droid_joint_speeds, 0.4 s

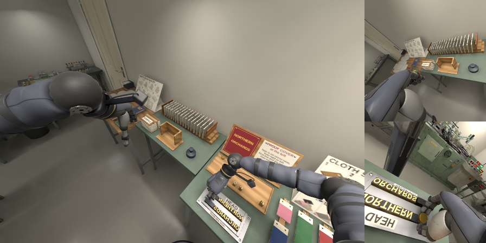R joints 42 53 -77 95 99 -63 -93, 361 -206 912, 1 0 -100, -51 86 0, 27, tips 15 26 125, 24 68 125, 6 68 126, -10 40 66, -21 39 60. L joints 99 48 -74 129 72 -97 77, 457 143 1320, 0 0 -100, -100 0 0, 96, tips 15 12 123, 21 -106 124, 4 -106 125, -13 -107 122, -28 -104 102. Torso joints 896. Base. Camera 134 -9 1617, 76 -7 -64, -10 -100 0

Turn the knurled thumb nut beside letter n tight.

[0.38, -0.53, -0.38, -0.27, -0.35, -1.06, -1.35, 0.72, 0.000, 0.000, 0.000, 0.000, 0.000, 0.000, 0.000, 0.000, 0.000, 0.000, 0.000, 0.000, 0.000, 0.000, 0.000, 0.00, -0.01, 0.00, 0.01, 0.00, -0.01, 0.01, 0.00, 0.000, 0.000, 0.000, 0.000, 0.000, 0.000, 0.000, 0.000, 0.000, 0.000, 0.000, 0.000, 0.000, 0.000, 0.000, 0.002, 0.000, 0.000, 0.000]
